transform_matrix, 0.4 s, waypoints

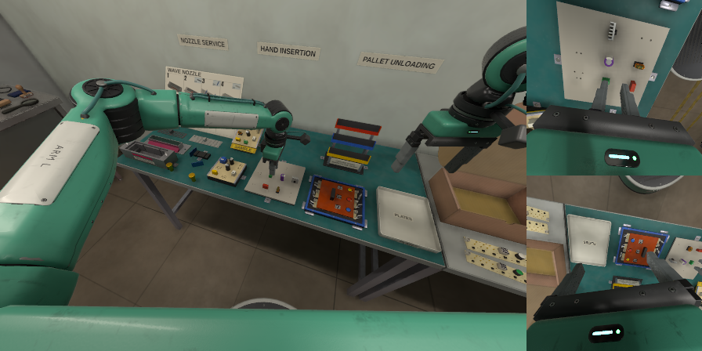R 429 -353 271, 0 0 -100, 0 100 0, 110. L 606 -32 77, 0 0 -100, -95 32 0, 23. Camera 134 -1 564, 67 1 -74, 1 -100 0
right matrix: -1.000 0.000 -0.002 0.429 0.000 1.000 0.001 -0.353 0.002 0.001 -1.000 0.271; gripper: 0.110
left matrix: -0.322 -0.947 -0.002 0.606 -0.947 0.322 0.002 -0.032 -0.002 0.002 -1.000 0.077; gripper: 0.023

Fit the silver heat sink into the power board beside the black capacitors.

right matrix: -1.000 0.001 -0.001 0.429 0.001 1.000 0.000 -0.353 0.001 0.000 -1.000 0.270
left matrix: -0.323 -0.946 0.001 0.598 -0.946 0.323 -0.001 -0.102 0.000 -0.001 -1.000 0.070
